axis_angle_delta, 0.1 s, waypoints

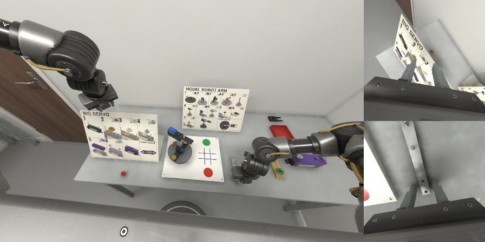R 338 -281 15, 0 1 -100, 4 -100 -1, 41. L 492 378 356, 36 36 -86, 71 -71 0, 41. Base. Head 5 50. Camera 127 6 727, 64 6 -77, 9 -100 0

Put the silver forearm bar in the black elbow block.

right position: 0.0 0.0 0.0; rotation: -0.70 -0.07 0.71 0.7; gripper: 0.1
left position: 0.0 0.0 0.0; rotation: -0.81 -0.53 0.24 0.3
base: 0.0 0.0 0.0
head: 0.6 -0.2
